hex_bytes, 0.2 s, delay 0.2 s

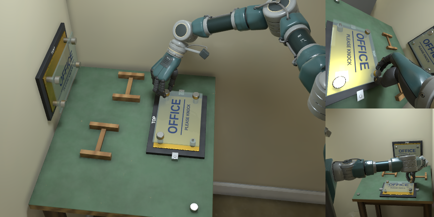R 24 1009 1024, 0 100 0, -70 0 -71, 20, tips 14 28 125, 23 63 126, 7 64 125, -10 40 66, -22 39 60. Base. Camera 1919, 1 73 68, 100 -1 0

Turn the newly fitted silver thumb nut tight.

8007FA80E7FF807A13F758108C67D67F57B47EA7F47FC7ED8008007DF80A8017E7800800800
